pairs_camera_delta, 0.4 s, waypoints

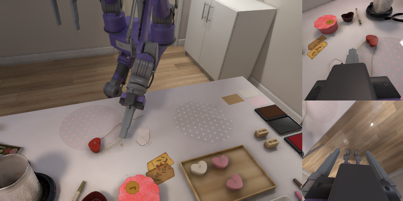R -318 -292 817, -5 77 64, -90 -31 32, 80. L -93 114 713, -26 94 -22, -96 -22 19, 0. Camera 583, 5 -77 -64

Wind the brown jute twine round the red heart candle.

R: position x=+0 y=+0 z=+0 | L: position x=-31 y=-54 z=+54 rotation rx=+0.3 ry=+0.1 rz=-0.1
